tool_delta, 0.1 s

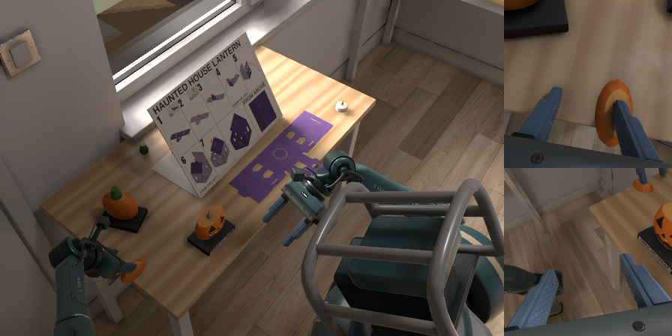R 65 992 648, -67 57 -47, -57 1 82, 70. L -324 1119 638, 33 85 42, 79 0 -61, 56. Base. Camera 1139, 0 76 65, 100 -1 0

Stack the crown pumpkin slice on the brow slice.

R500500500 L501500500500499501500 B500500500
